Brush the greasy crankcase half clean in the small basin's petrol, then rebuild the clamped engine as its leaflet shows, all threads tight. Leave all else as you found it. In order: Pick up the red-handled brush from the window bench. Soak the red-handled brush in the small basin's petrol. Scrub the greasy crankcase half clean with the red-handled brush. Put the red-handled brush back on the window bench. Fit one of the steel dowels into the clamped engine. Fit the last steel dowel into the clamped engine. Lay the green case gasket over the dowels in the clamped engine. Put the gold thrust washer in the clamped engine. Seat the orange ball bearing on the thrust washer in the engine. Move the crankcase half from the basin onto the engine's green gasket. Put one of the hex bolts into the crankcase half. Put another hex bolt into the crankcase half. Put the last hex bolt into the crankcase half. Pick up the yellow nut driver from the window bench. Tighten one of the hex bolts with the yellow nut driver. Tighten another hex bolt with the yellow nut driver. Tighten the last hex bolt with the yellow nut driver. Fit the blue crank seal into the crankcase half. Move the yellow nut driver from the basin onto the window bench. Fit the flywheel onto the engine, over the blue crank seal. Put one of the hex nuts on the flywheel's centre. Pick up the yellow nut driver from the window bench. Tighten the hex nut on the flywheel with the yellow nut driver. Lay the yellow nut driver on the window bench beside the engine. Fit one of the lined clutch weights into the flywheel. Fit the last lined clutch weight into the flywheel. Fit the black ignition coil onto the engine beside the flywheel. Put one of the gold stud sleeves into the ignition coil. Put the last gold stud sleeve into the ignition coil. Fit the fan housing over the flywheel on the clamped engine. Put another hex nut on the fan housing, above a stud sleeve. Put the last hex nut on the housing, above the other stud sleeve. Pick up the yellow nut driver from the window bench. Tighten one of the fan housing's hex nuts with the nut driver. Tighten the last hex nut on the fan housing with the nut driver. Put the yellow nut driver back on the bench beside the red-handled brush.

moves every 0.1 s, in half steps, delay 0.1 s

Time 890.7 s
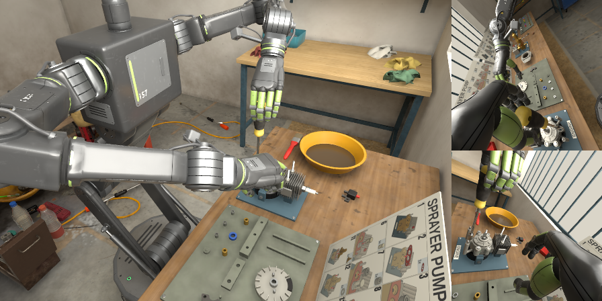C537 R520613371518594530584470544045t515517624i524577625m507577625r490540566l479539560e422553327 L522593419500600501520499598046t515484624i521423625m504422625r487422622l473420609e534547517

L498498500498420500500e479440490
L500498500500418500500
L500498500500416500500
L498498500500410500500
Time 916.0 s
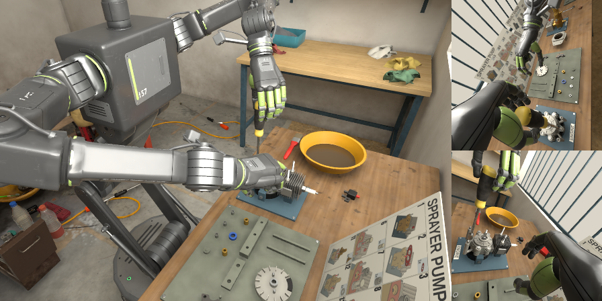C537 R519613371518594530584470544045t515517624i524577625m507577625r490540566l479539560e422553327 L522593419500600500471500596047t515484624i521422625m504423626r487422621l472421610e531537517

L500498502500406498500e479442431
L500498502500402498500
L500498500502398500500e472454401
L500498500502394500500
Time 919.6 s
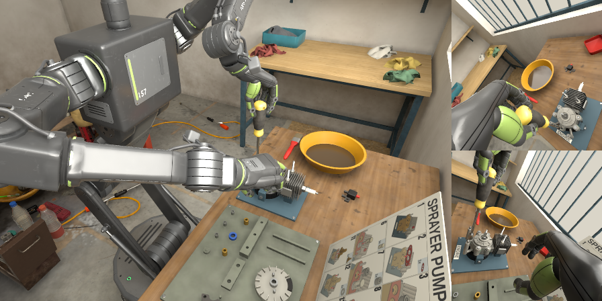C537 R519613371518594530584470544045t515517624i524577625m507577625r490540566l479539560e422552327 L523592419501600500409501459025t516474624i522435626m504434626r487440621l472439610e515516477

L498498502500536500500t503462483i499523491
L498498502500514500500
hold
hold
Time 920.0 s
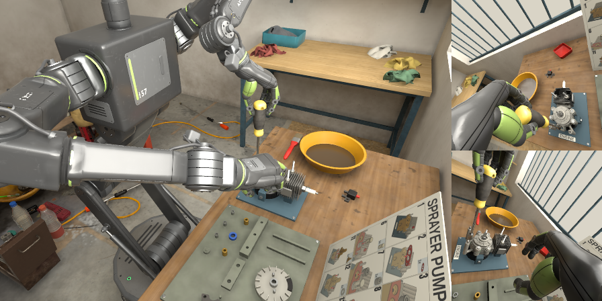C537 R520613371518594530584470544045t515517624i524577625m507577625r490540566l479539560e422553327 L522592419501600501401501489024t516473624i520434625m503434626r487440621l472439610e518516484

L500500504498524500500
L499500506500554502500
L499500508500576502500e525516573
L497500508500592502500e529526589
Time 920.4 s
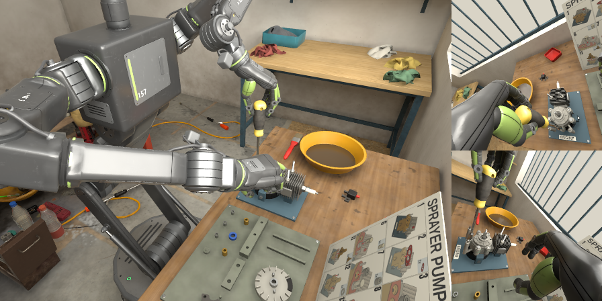C537 R519613371518594530584470544045t515517624i524577625m507577625r490540566l479539560e422553327 L522592418501600501400501509024t516473624i520434625m503434626r487440621l472439610e520517489

L497500506500600502500e532542596
L498500504500600500500t501463483m502516493
L498500504500592500500
L498500504500586502500e516548560
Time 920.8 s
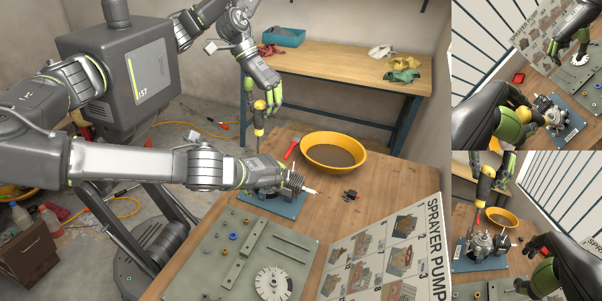C537 R520613371518594530584470544045t515517624i524577625m507577625r490540566l479539560e422553327 L522592419502600501431501573024t516473624i520434625m503434626r487440621l472439610e526525509

L500500504500580502500
L500498504498576502500
L500498502500576502500e531582511
L500498502500580500500e537604492
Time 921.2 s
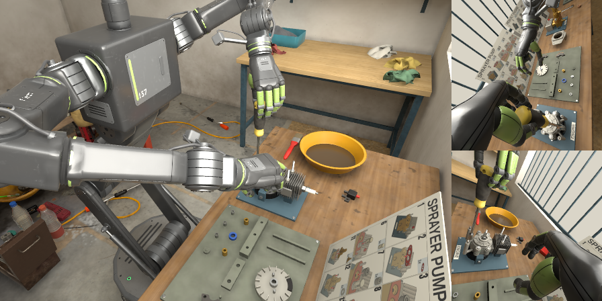C537 R519613371518594530584470544045t515517624i524577625m507577625r490540566l479539560e422553327 L522592420502600500487500599024t515473624i520434625m504434626r487440621l472439610e530536519

L502498504500584500500e533608475
L502498504502590500500
L500498504502598500500
L498498502500592500500
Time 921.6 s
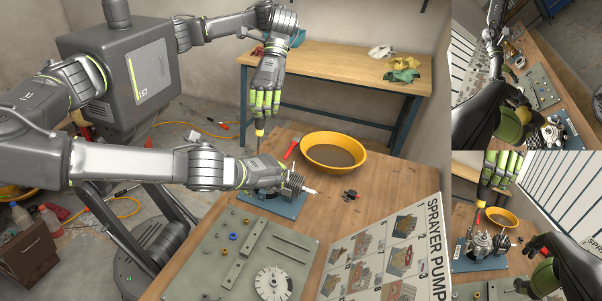C537 R520613371518594530584470544045t515517624i524577625m507577625r490540566l479539560e422553327 L523592420502600500549499587025t515473624i520434625m504434626r487440621l472439610e536556514

L498498502500576500500
L500498502500550500500
L500498502500522500500
hold
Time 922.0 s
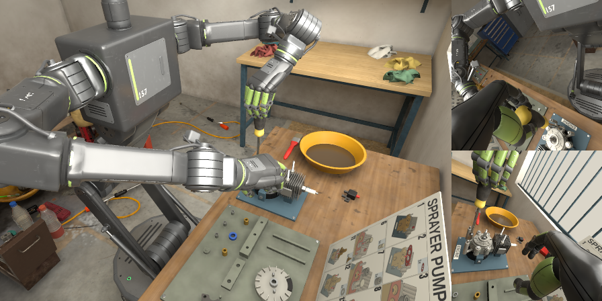C537 R520613371518594530584470544045t515517624i524577625m507577625r490540566l479539560e422553327 L523593420501600499588500548024t515473624i520434625m504434626r487440621l472439610e538561502

hold
L500498504500516498500
L500498504500534498500
L500498502500540500500e498498460
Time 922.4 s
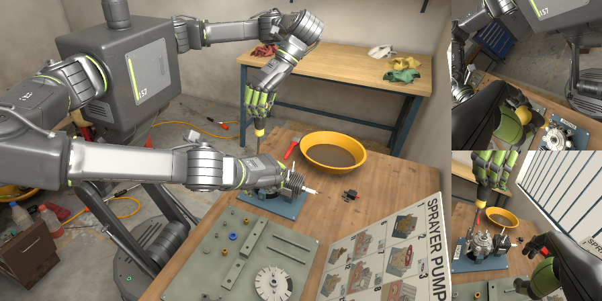C537 R519613371518594530584470544045t515517624i524577625m507577625r490540566l479539560e422553327 L523593420501600499591499541024t515473624i520434625m504434625r487440621l472439610e538561500

L500498502500536500500
L498498504500522498500t500463484m500516493
hold
hold
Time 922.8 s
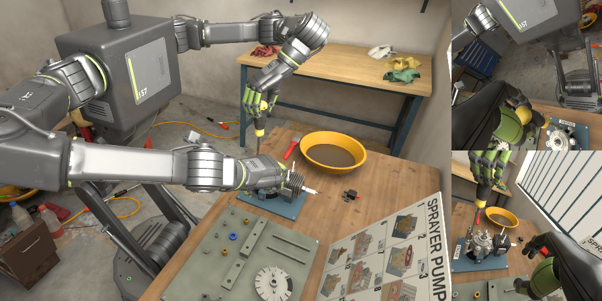C537 R520613371518594530584470544045t515517624i524577625m507577625r490540566l479539560e422552327 L523593420501600499598499518024t517473624i520434625m504435625r487440621l472439610e537561493

hold
L500498502500518500500
L502498502500534500500t498463484i501524491
L500498500500538500500
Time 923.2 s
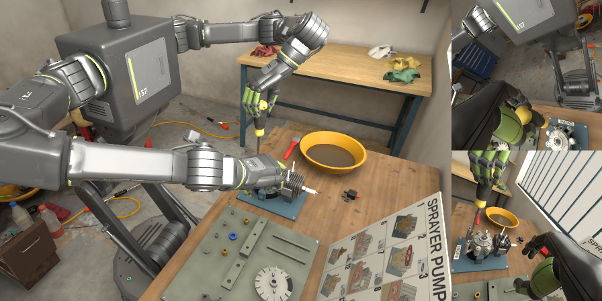C537 R519613371518594530584470544045t515517624i524577625m507577625r490540566l479539560e422552327 L523593420501600499599499513024t517473624i519434625m503435625r487440621l472439610e537561492

L500496502500536500500e494492463
L500496504500524500500
hold
hold
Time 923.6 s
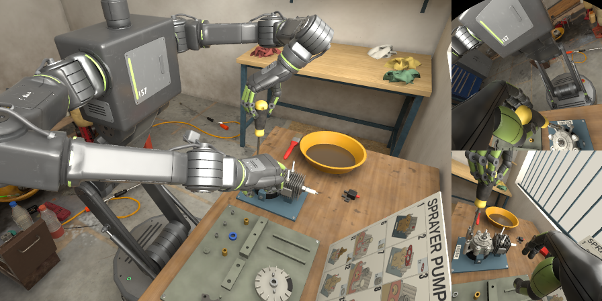C537 R520613371518594530584470544045t515517624i524577625m507577625r490540566l479539560e422552327 L523593420500600499599500489024t517473624i522434626m503435625r487440621l472439610e536560486

Lt496464484i498523491m502516493
hold
hold
L498496504
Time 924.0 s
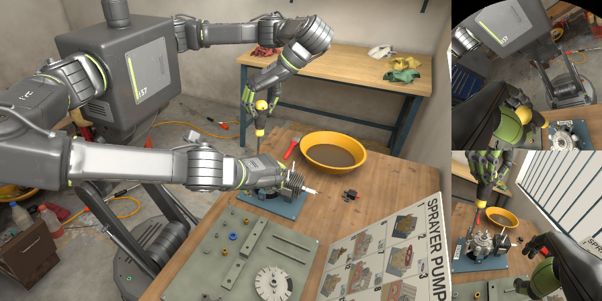C537 R520613371518594530584470544045t515517624i524577625m507577625r490540566l479539560e422552327 L523593420500600499599500489024t517473624i523434625m504435625r487440621l472439610e536560486

hold
hold
R504496522519498514500t500498500i500502500m500501500 L498496504502486500500t498472490i498517494m501513495
R510494543537498528500 L498496502502472500500t498490498i499506499m500504499
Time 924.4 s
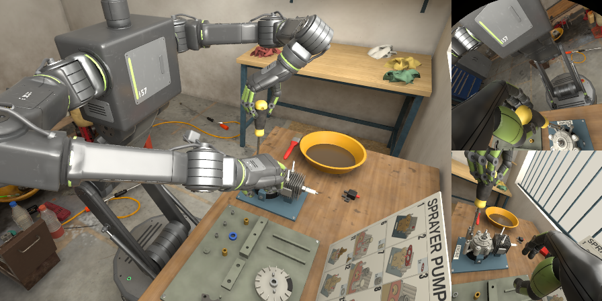C537 R520613371518594530584470544045t515517624i524577625m507577625r490540566l479539560e422552327 L523593420500600499599500489024t517473624i523434625m504435625r487440621l472439610e536560486

R514494556547498535500 L500496504502476500500t500501500i500499500m500499500r500499500l500499500
R514494560550496537500 L500496504500480500500t501502500i500497500m500497500r500496500l500496500
R512496560552496538500m500501501 L498496502500460500500t501504499i500495499m500496499r500494500l500494500
R510498559554498538500 L496498502500438500500t500511499i499488499m500488499r500487500l500484500e504494557
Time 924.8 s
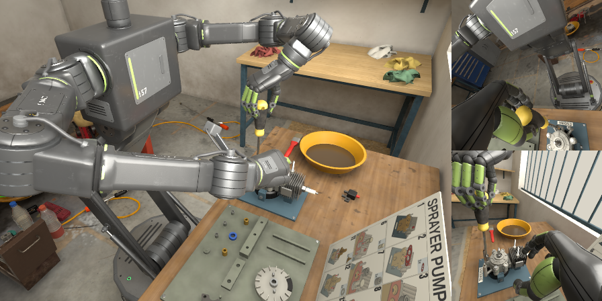C537 R521612383494580560590478538048t515516624i524579625m507578625r490540566l479539560e432558329 L523592420500600500600500508029t516476624i523432626m504432626r487439621l472437610e537561490

R510498561555498536500 L496500504500422500500t499509500i499491500m500491500r500489500l500485500
R510498563553498536500 L494498503500412500500t499504500m500495500r500490500
R510496563553498534500 L496496502498408500500t499500501i499500500
R510502563555498534500 L498500502498410500500e493480572
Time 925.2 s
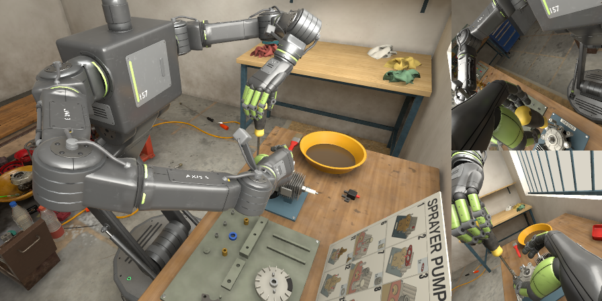C537 R523610397474545586594490533048t515515624i524579625m507579626r490540566l479539560e443569332 L522592420500600501580499560048t516485624i522422625m504422625r487425621l472421610e538559504

R508502557551498529500 L498498500500424500500
R505500549542498524500 L496498500500442500500t500499500
R501502528525500515500 L496500500498468500500
L496496500498490500500
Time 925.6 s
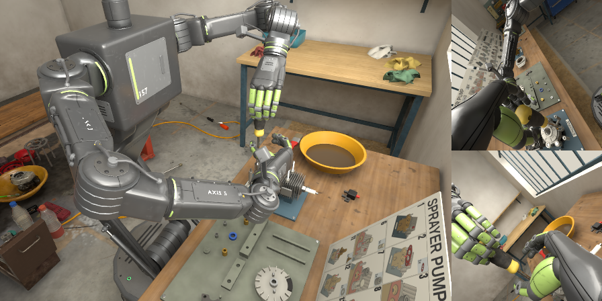C537 R525609410466503594594499534048t515515624i524579625m507579626r490540566l479539560e450582338 L522592420500600501534499594047t515484624i521423625m504422625r487423621l472420610e536555516

hold
hold
hold
hold
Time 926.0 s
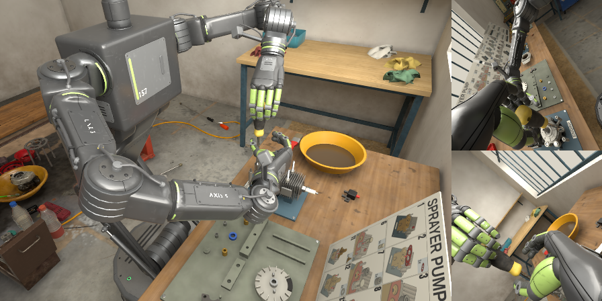C537 R525608411467499594594499533048t515515624i524579625m507579626r490540566l479539560e451583339 L522592420500600500530500596046t515484624i521423625m504422625r487423621l472420610e536554517

L498500502
R496498502 L498502500
L498500500
hold
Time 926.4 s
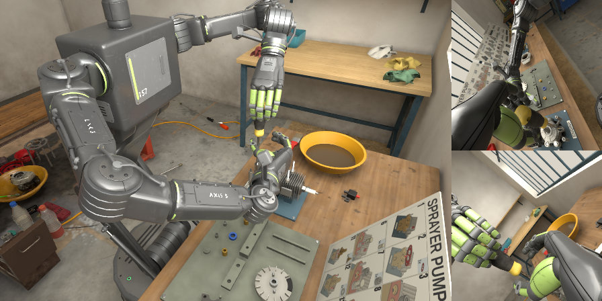C537 R525608411467499594594499533048t515515624i524579625m507579626r490540566l479539560e451583339 L522593420500600500530500595046t515484624i521423625m504422625r487423621l472420610e536555517

hold
R494496521 L498498504
R490496541
R487496549 L496498504
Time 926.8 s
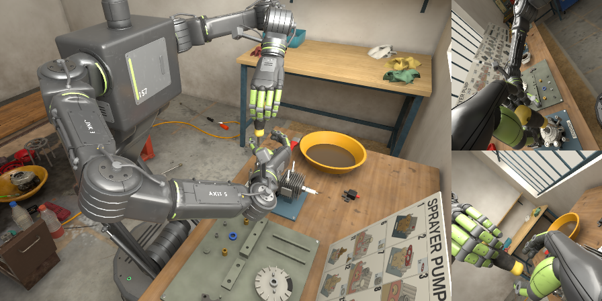C537 R524608414467499594594499533048t515515624i524579625m507579626r490540566l479539560e451583339 L522593420500600500530500595046t515484624i521423625m504422625r487423621l472420610e536555517

R490496543502500500500
R493496525
hold
hold
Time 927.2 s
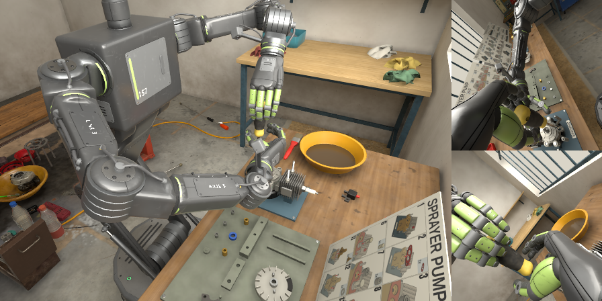C537 R523608421467498594594499533048t515515624i524579625m507579626r490540566l479539560e451584339 L522593420500600500530500595046t515484624i521423625m504422625r487423621l472420610e536555517

hold
Rt500505501i500495501m500494500 Lt500495500i500504500m500505500r500505500l500503499
hold
Ri500495500m500494500 Lt500495500i500504500m500505500r500505500l500504500
Rt500505500i500493500m500494500 Lt500496500i500504500m500505500r500505500l500506500
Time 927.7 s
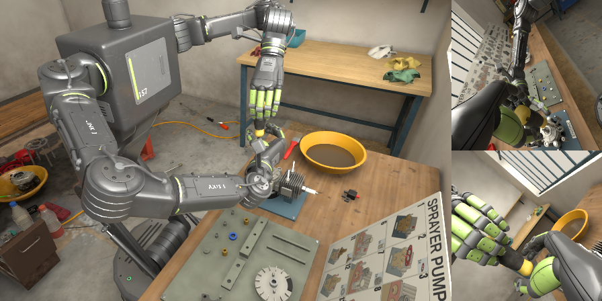C537 R523608421467498594594499533039t515520625i524574626m507573626r490540566l479539560e451584339 L522593420500600500530500595038t515480624i521426625m504427625r487427621l472423609e536555517

R498498502t500505500i500494500m500494500 Lt500496500i500504500m500505500r500505500l500506500
Rt500506500i500494500m500494500 Lt500496500i500504500m500505500r500505500l500505500
Rt499506500i500493500m500494500 Lt500496500i500504500m500505500r500505500l500505500
Rt499506500i500494500m500494500 Lt500496500i500504500m500505500r500505500l500505500
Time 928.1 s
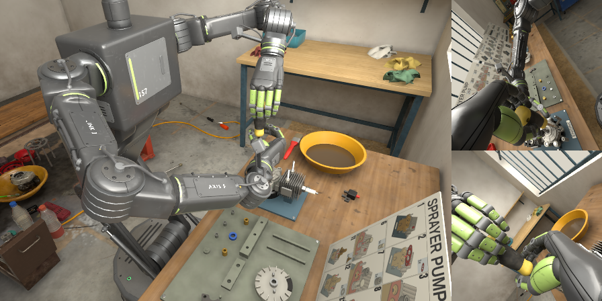C537 R523608421467498594594499533026t516525625i524567626m507566626r490540566l479539560e451584339 L522593420500600500530500595028t515475624i521431625m504433625r487433621l472430609e536555517

Rt500501500i500493500m500494500 Lt499500500i500504500m501500500r500505500l500505500
Rt500503499i500497499m500498499 Li500504501m500499500r500505500l501505500
Rt501520494i498491497m499492496r500500499l500500499 Lt500490498i500503499m500504499r500502500
Rt503535486i497484494m499485492r500500497l500500497 Lt502473491i499511496m500509497
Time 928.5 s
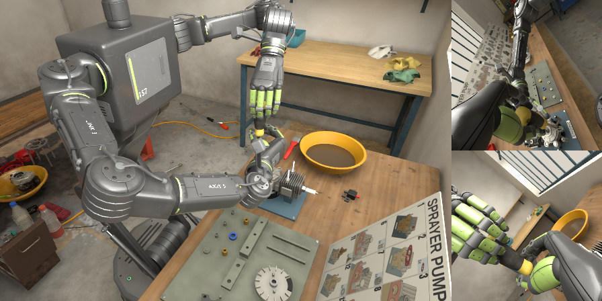C537 R523608421467498594594499533021t515526625i524562626m507563626r490540566l479539560e451584339 L522593420500600500530500595027t515475625i521434626m504433626r487440622l472437609e536555517

Rt505544478i497479491m499480489l501500497 Lt504468488i499514494m500510496
Rt505542479r500500497 Li499515495
Ri496479491m496480490r500500497l501501498 Li499516495m501512496r500501500
Ri494480492l500500498 Lt504471488i499518494m501513495
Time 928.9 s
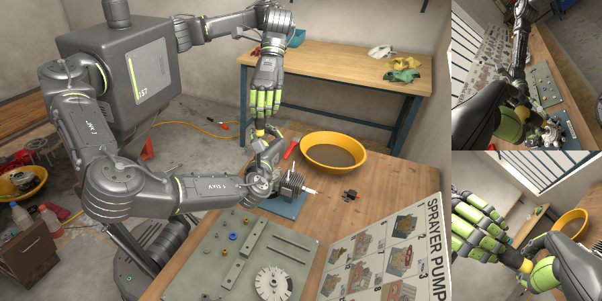C537 R523608421467498594594500533016t517529624i526560625m511561625r490540562l479540557e451584339 L522593420500600500530500595022t515470624i521434625m503433626r487440621l473438609e536555517

R496496500500510500500t504542479r500500497l500500498 L498498502500510500500
R494498497498530500500i495480491l500500498 L498498502500528500500
R492498497498546498500i497479491r500501497l500501498 L498498502500544500500t504469487i499519494m501514495
R488500499500556500500 L496496502500556500500
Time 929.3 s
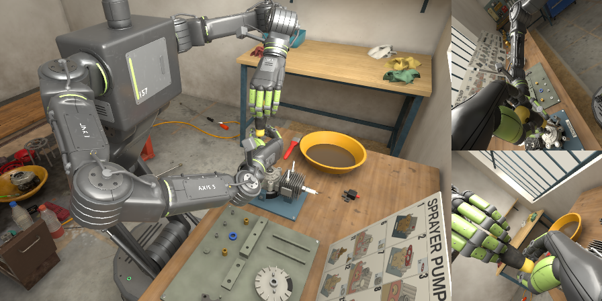C537 R523608421481499598598500519015t515531624i522561625m503560625r490540559l479540554e447585337 L522593420500600499543501590022t516470624i521434625m503434625r487441621l473438609e536556516

R488500499500558500500t505540480l500501498 L496498500502558500500
R490498501498552500500i496478490r499501498 L498498500502552500500t501472489i500518494m502511496e504506456
R492498501500542500500 L500496504500542500500t499467486i500521492m502512495
R494498501500534500500t504537482i495477490r500501499l500501499 L500496504500534500500t497465484i500524491m502513495
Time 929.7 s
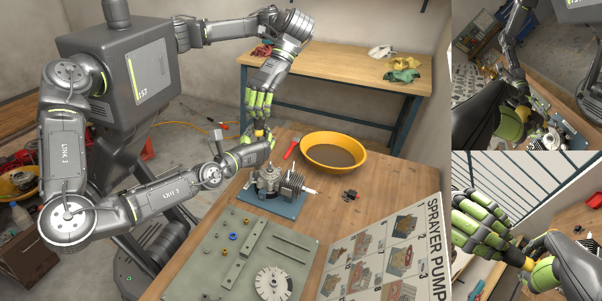C537 R522608421520499598598500480012t515534623i525561626m503560625r490542556l478541551e428602336 L522593420499600500575500566020t521469624i521433626m503435626r487441621l473438609e538560507

R496498500500526500500 L500496504500524498500t496464482i499525490m502515494
R496498498 L500496502500512498500t495465483
Rt504535482i497476489m502480489r499501500 Lm502516493
Lt494465483
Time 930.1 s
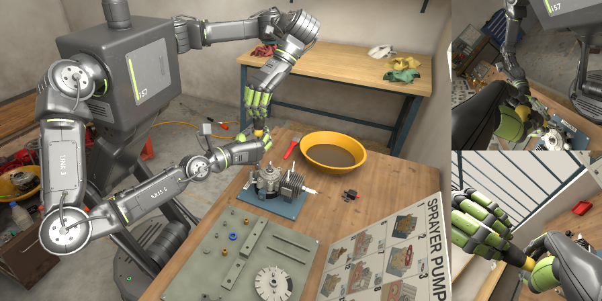C537 R522608421534499594594500466012t514535623i522562626m503561625r490542556l478542551e419617344 L522593420500600500584500554019t522468623i521433625m503434626r487441621l473438609e538560503

R498502496500502500500
R498504496
Lt493466483
R498504496500496502500t506534483i503475489m501479487 L498498502500494500500
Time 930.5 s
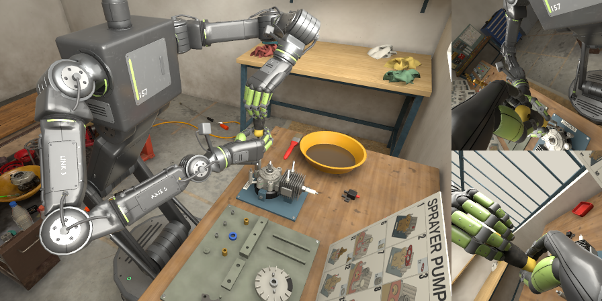C537 R522607421535498594594500465012t512535623i517562625m503561626r489543556l478542551e419618344 L522593420500600500584500554019t521468624i521433625m503434626r487441621l473438609e538560503

R500504496500484502500 L498498502502484500500
R502504496500476500500 L500496504502476498500t492466483
R505502494500474500500i501477490m497480488 L500498502500472498500
R503502494500480502500 L500498502500478500500
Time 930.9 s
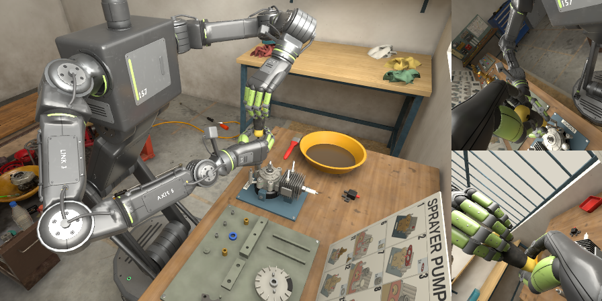C537 R523607421522498598598499478011t514534623i519560624m508560625r489543556l478542551e424609339 L522593420500600500576500565020t518468624i521434625m503433626r487441621l473438609e538560505

R499502494500490502500 Lt495466483m502519492
L498496504500496500500
hold
L500498502
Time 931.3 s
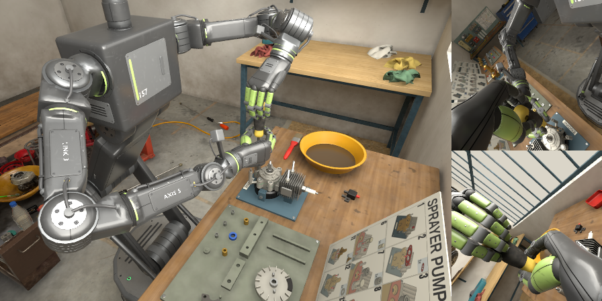C537 R522607421515498599599500485011t515534623i520559624m509560625r489543556l478542551e429601335 L522593420499600500571501571020t516468623i521434625m502432626r487441621l473438609e538560508

Rt501521493i501488496m498489495 Lt497481493i500514496m502512496
R498500496t500502500i500499500m500499500 Lt500498500i500501500m500501500
R500500496500492500500t500498500i499502500m500502500 L500498502502494498500t500502500i500498500m500498500r500498500l500498500
R502500496500480498500t500497499i499503499m500503499 L500498502502480498500t500503500i499496500m500496500r500495500l500495500
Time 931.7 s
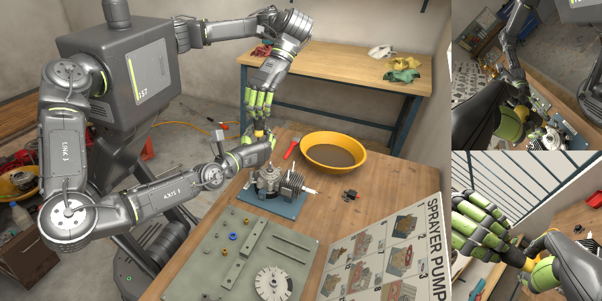C537 R522608421515498599599501485015t515531624i521561625m509562625r489543556l478542551e429600335 L522593420499600500570501571023t516469624i521432626m502431627r487440621l473438609e538560508

R505500494500472498500t500492499i499509499m500509499r500499502l500499501 L500498500500470498500t499511499i499492499m501492499r500490500l500489500e498488524
R505498494500470500500t500485500i501513500m500514500l500498504 L500498500500468500500t499514500i500488499m501489498r500485500l500487500
R504498496500468500500t500488501i502511501m500511501r500498506l501498506 L500498500500466500500i500491500m502493499l500488500
R504500496500468500500t500494501m499506501r500499504l501499504e549470511 L498500502500466500500t500505501i500499500m501499500r500492500
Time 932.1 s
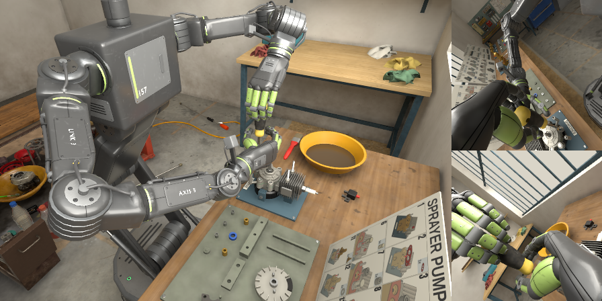C537 R523608420495498600600500505038t515520623i521572625m508573625r490542558l478540553e438589334 L522593420500600501553499585045t515481624i521421625m503420625r487427622l473425609e537558512

R502496498498476500500i502502500 L496496502498474500500m501503500e495484514
R500498500498488500500t500501500i501501500m499500500r500500502l500500502
Rt500501500m499500500
Rr500500502 L498498500500500500500
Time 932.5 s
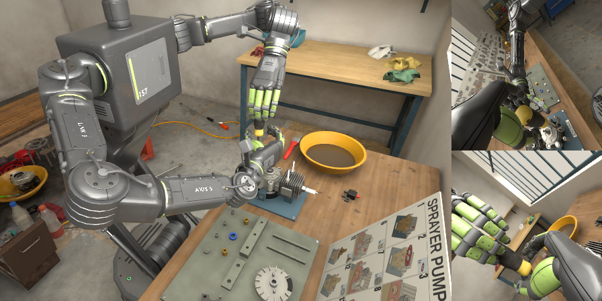C537 R523608419480499598598500520044t515517624i523576625m507576625r490541563l478540557e445584336 L522592420500600500540500592047t515484624i521422625m504422625r487422622l473420609e536555515

Rr500500502l501500501
Rr500500502 L498498500
R498496502l501500501
Rr500500501l500499501
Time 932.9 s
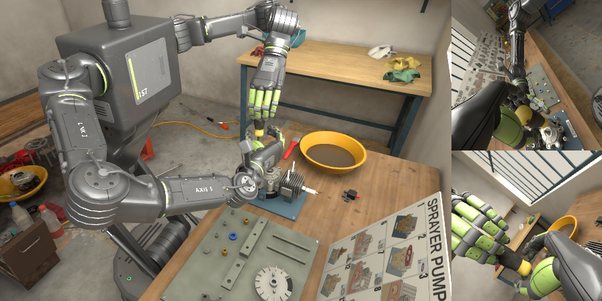C537 R523608419480499598598500520044t515517624i523576625m506577625r490541565l479540559e446584336 L522592420500600500540500592046t515484624i521422625m504422625r487422622l473420609e536555515

R496496500
R492496497
R492496497
hold
